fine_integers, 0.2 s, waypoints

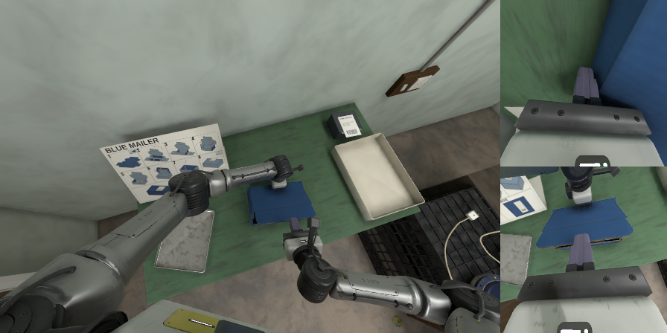R 297 -107 250, 72 27 -64, 35 -94 0, 0. L 483 -37 51, 0 0 -100, -94 -35 0, 0. Base. Head 13 69. Camera 215 13 883, 35 8 -93, 23 -97 0
29674,-10681,24978,-26711,-4791,-12521,0,48344,-3658,5149,-25812,17898,39,0,0,0,0,2301,12004

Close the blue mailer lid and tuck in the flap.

30228,-10555,21019,-26723,-4794,-12511,0,48326,-3775,5206,-25793,17886,-2,0,31,58,0,2296,11999
